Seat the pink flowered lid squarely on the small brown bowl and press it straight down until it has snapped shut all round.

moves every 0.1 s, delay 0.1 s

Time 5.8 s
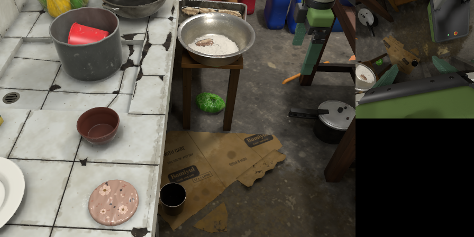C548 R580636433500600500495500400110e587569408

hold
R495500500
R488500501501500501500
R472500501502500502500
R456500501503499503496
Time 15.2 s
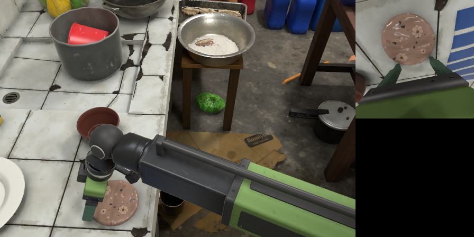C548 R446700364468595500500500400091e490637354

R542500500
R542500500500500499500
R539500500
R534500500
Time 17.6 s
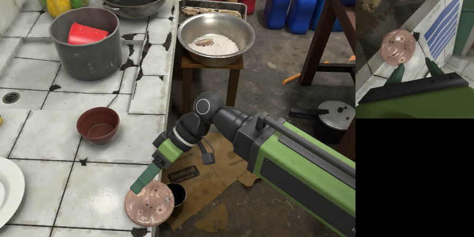C548 R479682367436568465472437428067e539637373

R517473505479507505500
R517471506479507506496
R519469507479506506500
R520467508479506507496
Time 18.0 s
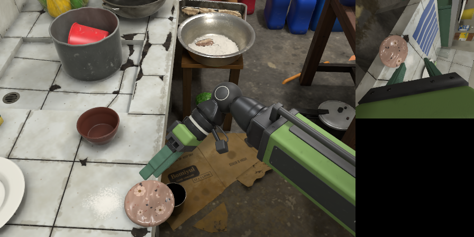C548 R485673369429555456471420448059e548637379

R521464509479505507500
R523462509479505508496
R525460510479504509500
R526460511480503509500
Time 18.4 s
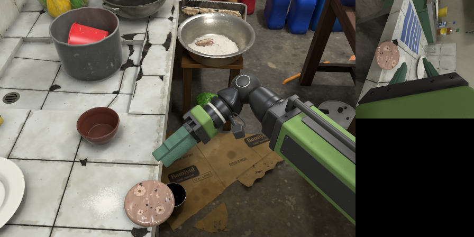C548 R492661372422537449476407471051e558637385

R523465510483502508500
R518473508487501506500
R511483504
R505492502496500502500
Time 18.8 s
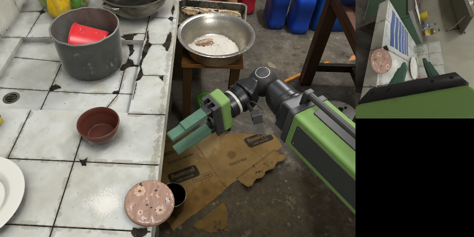C548 R499652375419522446482402487051e566637389

R501497500
hold
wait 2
R500501500
R500505500e501505499
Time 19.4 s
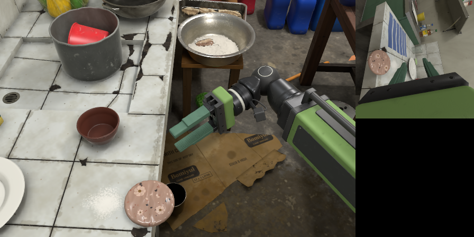C548 R499651375419521446483402488051e566637389

R500511500e501512499
R500518500e501519500
R500525500e500523499
R500531500e500527499
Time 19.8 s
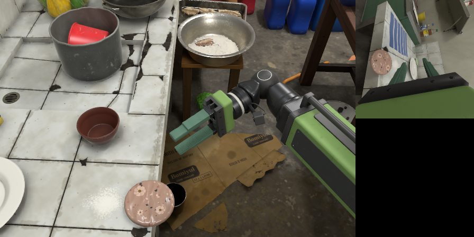C548 R499656375419521446483402488051e566642389

R500535500e500528499
R500534500e500529499
R500533500e500529499
R500531500e500529499
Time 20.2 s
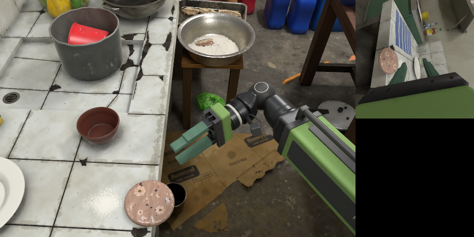C548 R499667375419522446482403488051e566652389

R499532500e500529499
R499531500e500529499
R500531500e500529499
R500532500e500529499
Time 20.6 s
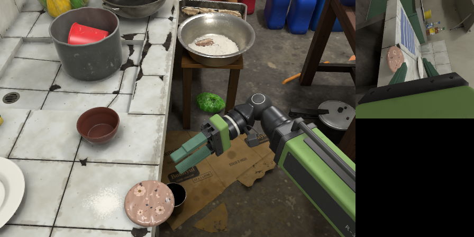C548 R499677375419522446481403488051e566662389

R500531500e501529499
R500531500e500529499
R500531500e500529499
R500531500e500529499
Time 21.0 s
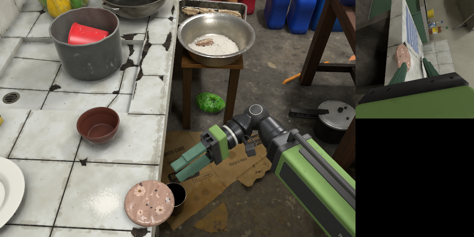C548 R499687375419522446481403488051e566672389

R500530500e500529500
R500530500e500529500
R500528500e501529500
R500524500e501528500
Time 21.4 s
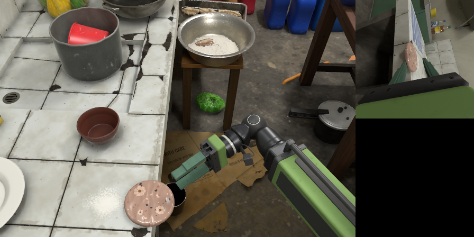C548 R499696375419522446482402488051e566682389

R500518500e501521500
hold
hold
hold
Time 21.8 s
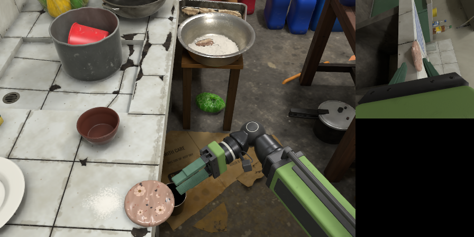C548 R499701375419521446483402489051e566687389

R495500498500500500493
R490500495500500500484
R484501492
R483501491500500500497
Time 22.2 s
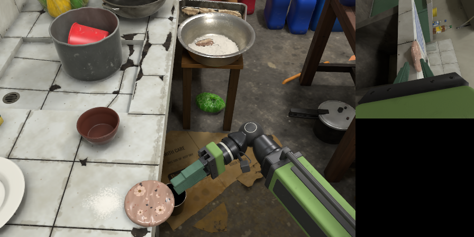C548 R497701374419521446483402488035e564687388

R485501492
R489500494
hold
hold
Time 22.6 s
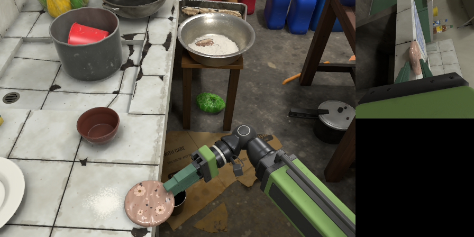C548 R493701371419521446483402488032e560687387

R499500500
R500500500500501500468
hold
R500500500
hold
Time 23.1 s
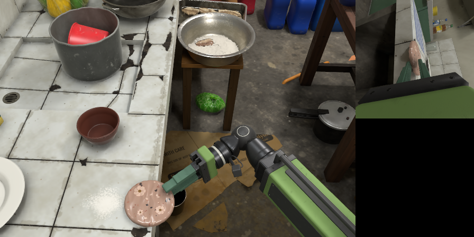C548 R492701371418521446483402488015e560687386

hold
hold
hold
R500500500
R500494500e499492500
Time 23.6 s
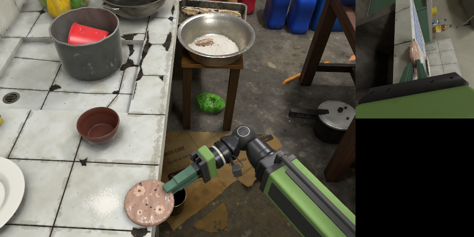C548 R492700371418520446483402489014e560687386

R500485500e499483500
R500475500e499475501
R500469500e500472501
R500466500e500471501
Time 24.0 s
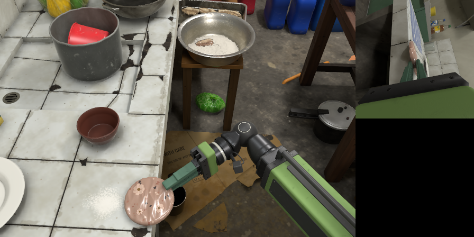C548 R492694371418520446483402489013e560680386

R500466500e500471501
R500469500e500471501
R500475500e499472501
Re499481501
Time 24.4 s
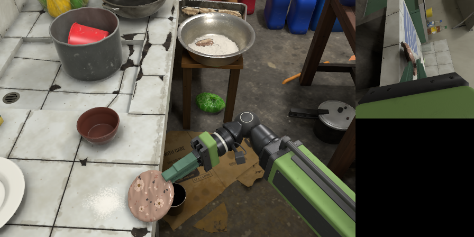C548 R492684371418520446483402489013e561670386

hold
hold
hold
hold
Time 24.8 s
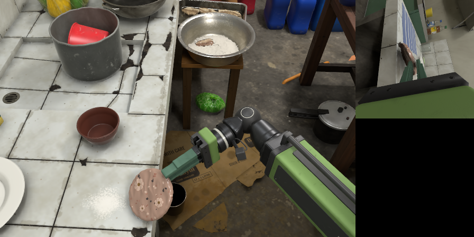C548 R492682371418521447482402488013e560668386

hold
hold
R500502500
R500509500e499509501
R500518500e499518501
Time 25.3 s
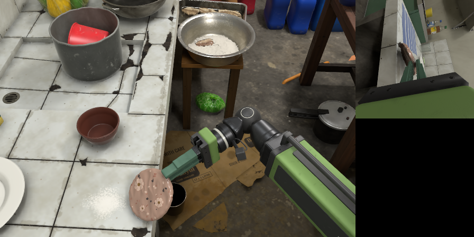C548 R492682371418521446483402489011e561669386

R499529500e498524500
R499534500e498528500
R499536500e498529500
R500534500e499529500
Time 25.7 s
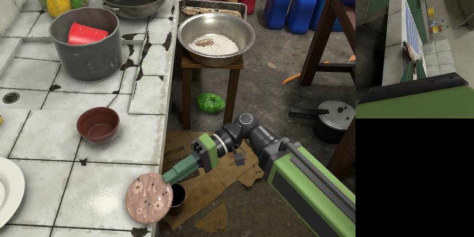C548 R492691371418521447482402488012e560678386

R500531500e499529500
R500525500e500527501
hold
R499508499
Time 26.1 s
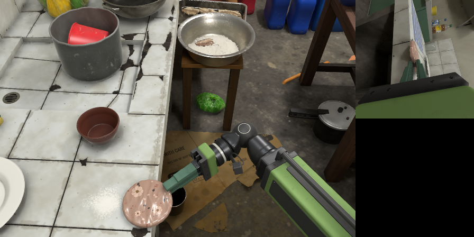C548 R493700371418520446483402489013e561687386

hold
hold
R502503500
R504503500
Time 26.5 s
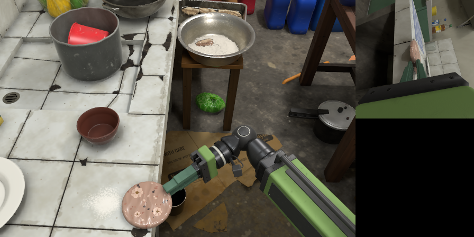C548 R492700371418520447483402489013e561687386

R505503500
R506503500501499499519
hold
hold
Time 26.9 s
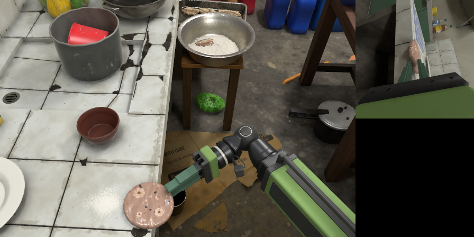C548 R494701371418521446483402488032e562687386

hold
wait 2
R497500498
R494499496499500500500
R492499495
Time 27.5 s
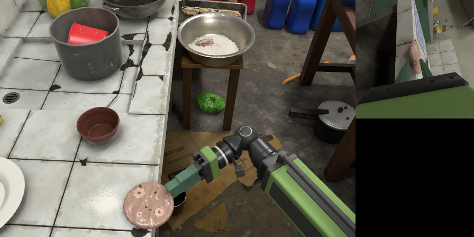C548 R494701371419521446482402488032e561687386

R493499496
hold
hold
hold
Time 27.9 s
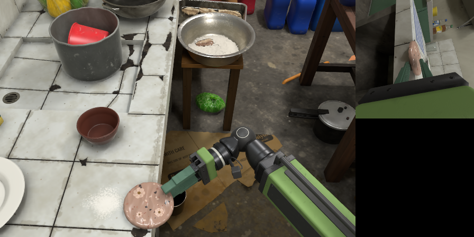C548 R492701370418521446482402489032e560687385

R500500500500500500468
hold
hold
hold
hold
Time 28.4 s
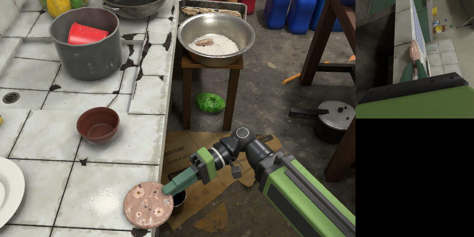C548 R492701370418520446483402489014e560687385

hold
R500500500
R500494500e500492500
R500485500e500483500
R500475500e500475500
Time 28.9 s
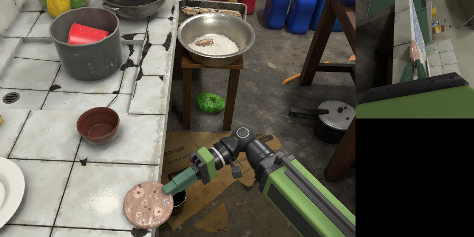C548 R492699370418520446483402489013e560685385

R500469500e500472500
R500466500e500471501
R500466500e500471500
R500469500e500471500
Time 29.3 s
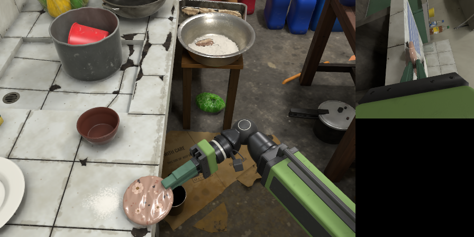C548 R492689370418520446483402489012e560675385

R500476500501500499500e499473500
hold
hold
hold
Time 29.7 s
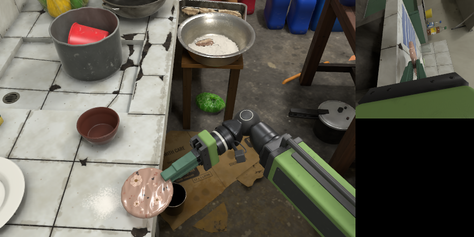C548 R492682370418521446483402489012e560668385

hold
R495498505499501501500
R489494511499502502500
R479489522498505504500
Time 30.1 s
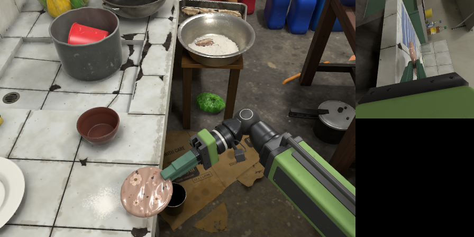C548 R491682371418520446483402489012e559668386

R471485531497508506500
R465484540497510506500
R461486546497511505500
R460490550498512504500
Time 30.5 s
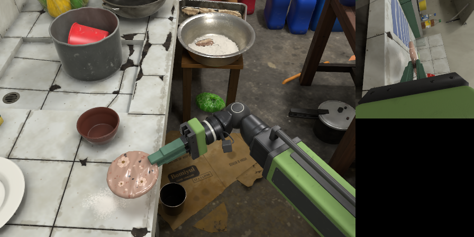C548 R480677383412513454488401494012e552668393

R460494553499513502500
R462497554500513501500
R463499555500513501500
R463499555500513501500
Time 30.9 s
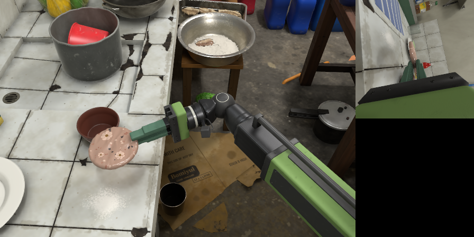C548 R467676401407511466490401496012e543668403

R464499555500513501500
R467499551500512501500
R472499545500511501500
R479499535500509500500
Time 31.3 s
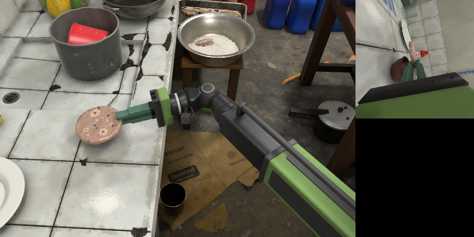C548 R455675418403511479490401497012e535668412

R486499524500506500500
R493500513
R497500506500502500500
hold
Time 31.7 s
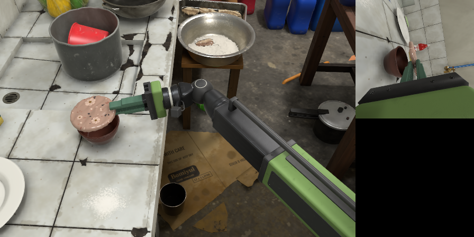C548 R451675424402510484490401498012e532668415

hold
hold
R500503500500500499500
R500507500500500497500
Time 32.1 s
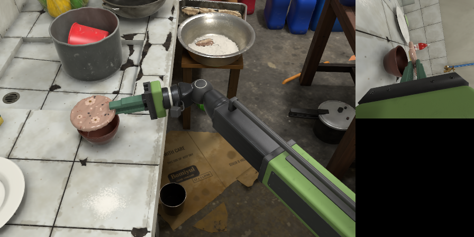C548 R451675424402511484489401498012e532668414

R500511501500500495500
R500513501501499494500
R500513501501499494500
R500512500501500495500
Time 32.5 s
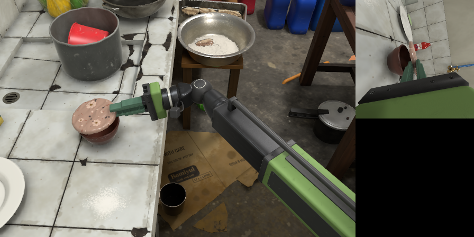C548 R451679424403516484484401497012e531668415

R501509500501500496500
R502507500500500497500
R503504501500500498500
R503502501500500499510
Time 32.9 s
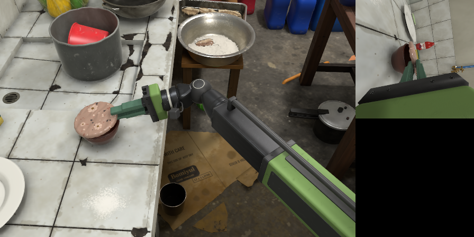C548 R452682425403520484480402497012e531668415

R502501500500500500505
R501500500
R503500500
R505500501
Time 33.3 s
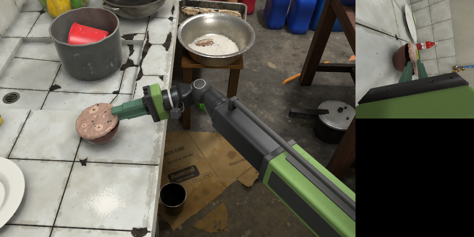C548 R453682425403520484480402497017e532668415

R507500501
R506500501500500500504
R504500501
hold
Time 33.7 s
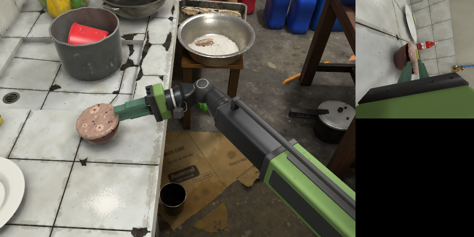C548 R455682425403520484480402497021e534668415

hold
R500500500500500500513
hold
hold
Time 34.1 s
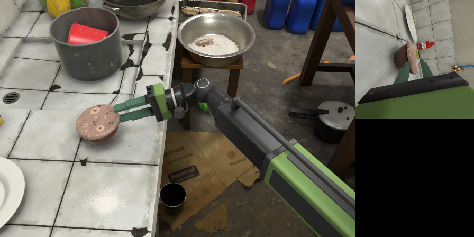C548 R455682425403520484480402497034e534668415

hold
R500500500500500500515
hold
hold
hold
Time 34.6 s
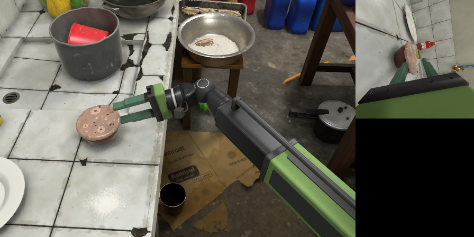C548 R455682425403520484480402497049e534668415

R500500500500500500513
R501500500
R503500500
R506500501
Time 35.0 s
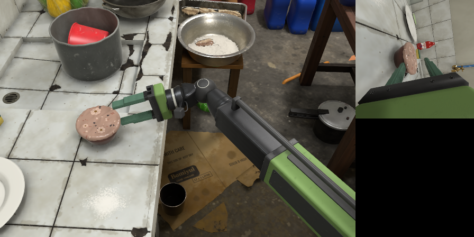C548 R455682425403521484480402497062e534668415

R509500501
R511500502
R512500502500500500503
R509500502
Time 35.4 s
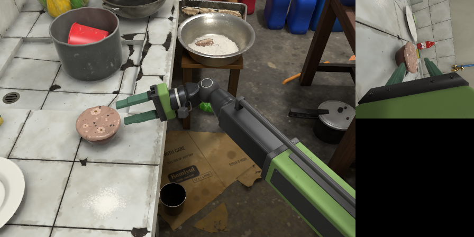C548 R459682426403521484480402497064e537668416

hold
R501500500
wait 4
R500499500
R500495500e500495500
R500489500e500489500
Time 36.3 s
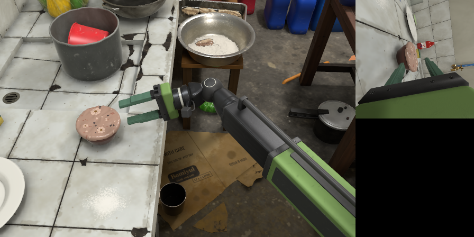C548 R460682426403520484480402497065e538668416

R500481500e500481500
R500474500e500476500
R500468500e500473500
R500465500e501471500
